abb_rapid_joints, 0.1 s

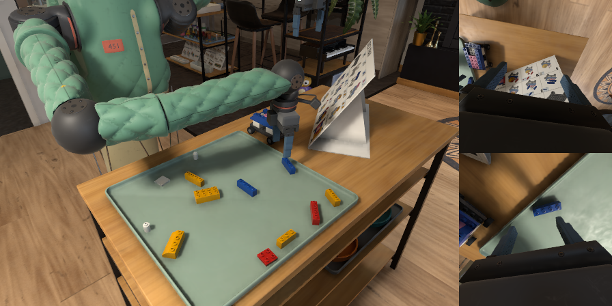R joints 79 6 -85 89 -101 94 15, 710 233 73, 0 0 -100, 92 -39 0, 80. L joints 31 123 -32 128 115 -76 17, 438 600 300, 0 0 -100, 0 100 0, 110. Torso joints 612. Base. Camera 1260 -322 558, -69 46 -55, 57 82 -3
T_ROB_R: MoveAbsJ [78.8,5.8,-84.7,89.1,-101.3,93.8,15.0], vmax, fine, tool0;
T_ROB_R: g_MoveTo 79.6;
T_ROB_L: MoveAbsJ [30.9,123.4,-31.6,127.8,114.8,-75.9,17.1], vmax, fine, tool0;
T_ROB_L: g_MoveTo 110.0;
Set_torso [612.2];
Set_base [0.0,0.0,0.0];

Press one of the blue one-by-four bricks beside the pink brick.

T_ROB_R: MoveAbsJ [78.9,5.1,-84.9,85.2,-101.6,92.5,10.0], vmax, fine, tool0;
